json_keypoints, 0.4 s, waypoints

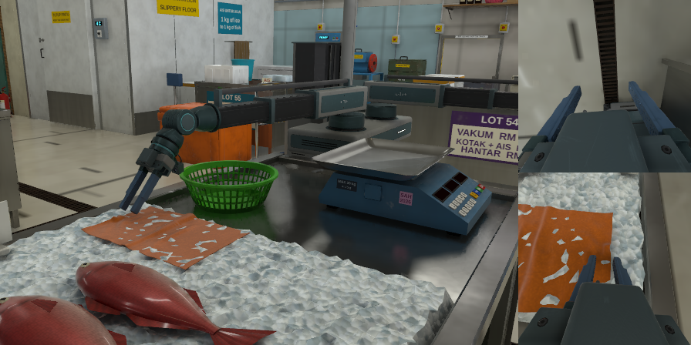R -40 -1103 815, 0 -69 -73, -100 -1 2, 28. L 793 169 751, 0 0 -100, 0 -100 0, 80. Camera 776 -1746 1168, -56 79 -26, 81 58 1
{"right": {"points": [-39.0, -1020.9, 902.0, -15.6, -1103.0, 814.4, -63.4, -1103.6, 815.2]}, "left": {"points": [792.9, 168.9, 870.6, 792.6, 119.1, 750.5, 792.7, 219.1, 750.7]}}

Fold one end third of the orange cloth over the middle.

{"right": {"points": [-41.2, -1026.5, 901.5, -17.6, -1107.0, 812.4, -65.5, -1107.5, 813.1]}, "left": {"points": [792.6, 169.5, 870.4, 792.4, 119.6, 750.3, 792.4, 219.6, 750.4]}}
